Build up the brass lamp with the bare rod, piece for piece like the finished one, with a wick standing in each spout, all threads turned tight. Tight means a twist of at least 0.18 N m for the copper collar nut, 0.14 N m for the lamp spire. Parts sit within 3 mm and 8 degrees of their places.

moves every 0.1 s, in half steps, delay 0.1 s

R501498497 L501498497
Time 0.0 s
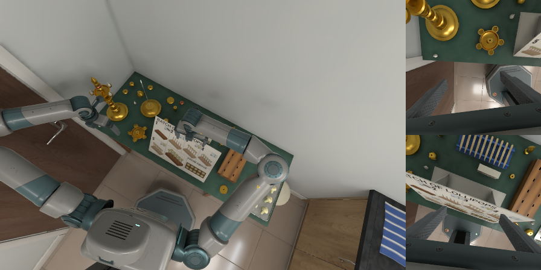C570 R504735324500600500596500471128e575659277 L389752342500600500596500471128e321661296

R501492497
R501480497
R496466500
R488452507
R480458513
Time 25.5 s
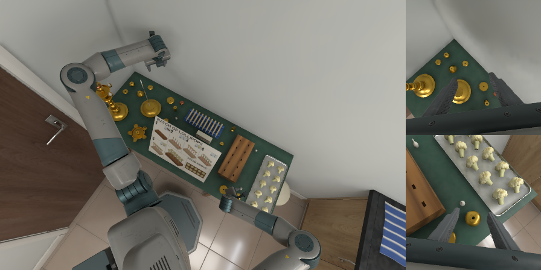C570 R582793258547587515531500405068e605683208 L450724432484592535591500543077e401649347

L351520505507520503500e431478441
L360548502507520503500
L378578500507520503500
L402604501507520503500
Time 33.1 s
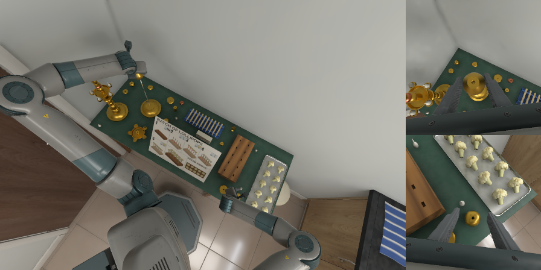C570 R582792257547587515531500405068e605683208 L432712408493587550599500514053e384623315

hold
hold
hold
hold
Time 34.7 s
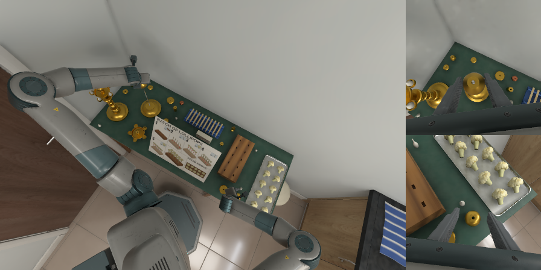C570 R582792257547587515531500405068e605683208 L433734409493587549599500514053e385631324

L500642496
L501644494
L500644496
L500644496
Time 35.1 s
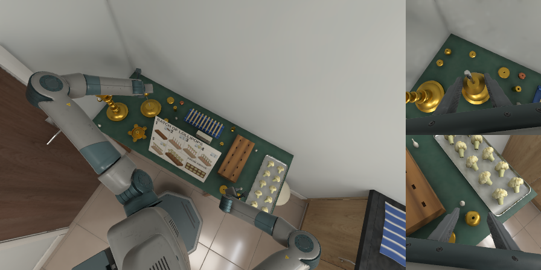C570 R582793257547587515531500405068e605683208 L433757409494587549599500514053e386644333

L501642494
L501636494
L501616494
L500592496
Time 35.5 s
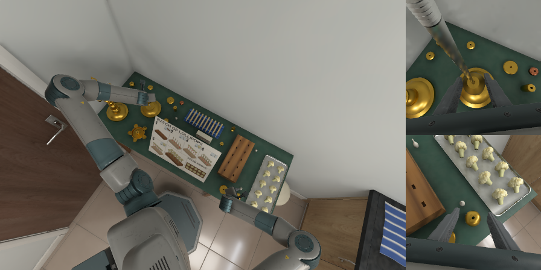C570 R582793257547587515531500405068e605683208 L433780409494587549599500514053e388659342

L500566496
L500548496
L500532496
L498520497501498502515
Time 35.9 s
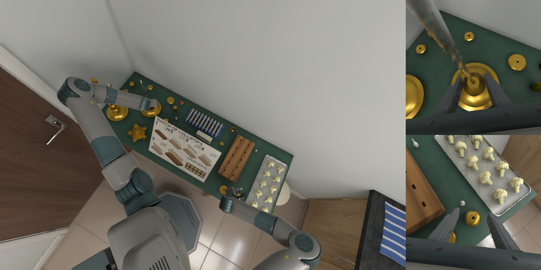C570 R582793257547587515531500405068e605683208 L433793409494587549599500514053e391668347

hold
hold
hold
hold
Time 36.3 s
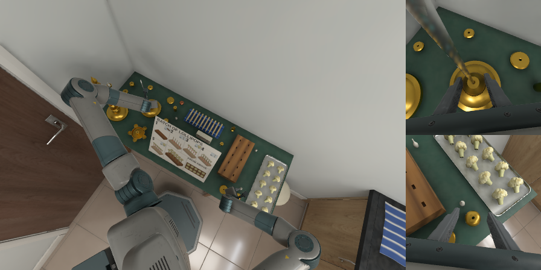C570 R582793257547587515531500405068e605683208 L433796409493587549599500514053e392670348

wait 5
L499498498
hold
hold
L500492496
L501484490
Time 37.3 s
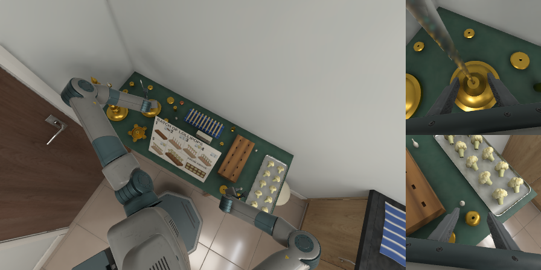C570 R582793257547587515531500405068e605683208 L433796409492587550599500514068e392670348

L501472483
L502464477
L502454473
L504446469500500500510
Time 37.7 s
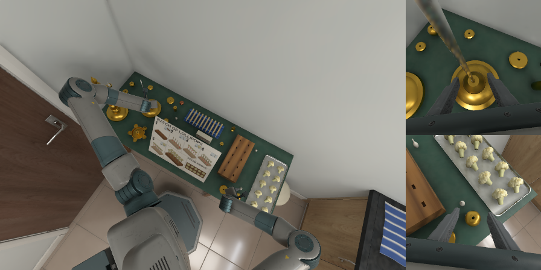C570 R582793257547587515531500405068e605683208 L433793407492587550599500514068e391668347

L505432462
L506416456
L506392461
L512374469
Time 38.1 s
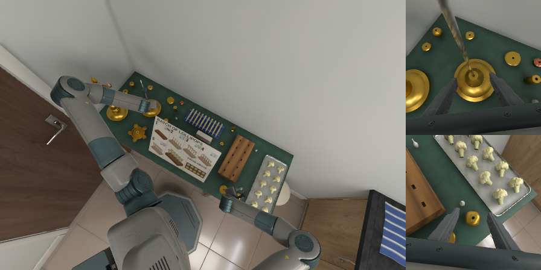C570 R582793257547587515531500405068e605683208 L434784402492586550599500514078e388661343

L528368480
L553376486499502498500
L585404485499508498500
L614436484500516500500
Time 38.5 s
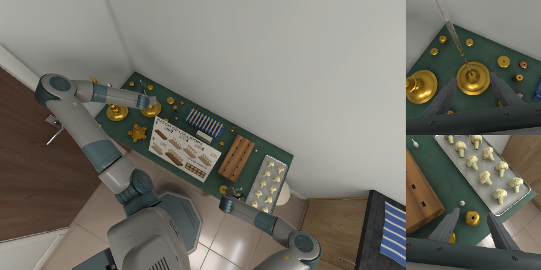C570 R582792257548587515531500405068e605683208 L437764398493586550599500514078e386649336

L635468490500524500500
L638488507500530500500
L613498546502532499500
L578504586502534499500
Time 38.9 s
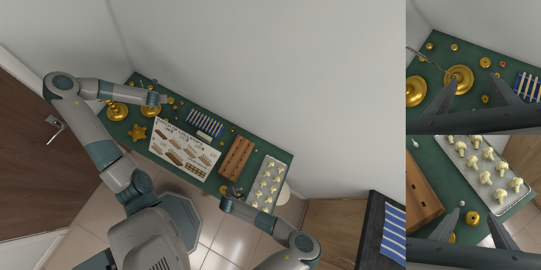C570 R582793257547587515531500405068e605683208 L456757397498587550600500504078e390653341

L541512616502532499500
L515526627502530499500
L500554618502524499500
L497584598502516499500
